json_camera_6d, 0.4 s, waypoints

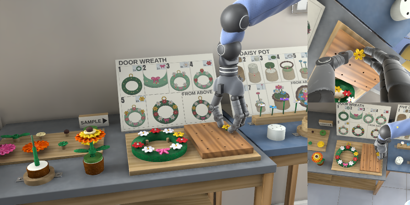R 259 76 987, 5 95 30, 65 19 -74, 30, tips 0 -27 176, 15 24 178, -15 26 178. Camera 442, -5 -95 -30
{"arm": {"position": [0.259, 0.076, 0.987], "rotation": [0.759, -0.235, 0.607, 0.649, 0.194, -0.736], "gripper": 0.030, "thumb": [0.000, -0.027, 0.176], "index": [0.015, 0.024, 0.178], "middle": [-0.015, 0.026, 0.178]}}

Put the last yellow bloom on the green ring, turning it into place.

{"arm": {"position": [0.259, 0.068, 0.984], "rotation": [0.759, -0.235, 0.607, 0.649, 0.194, -0.736], "gripper": 0.014, "thumb": [0.000, -0.014, 0.172], "index": [0.015, 0.013, 0.175], "middle": [-0.015, 0.015, 0.174]}}
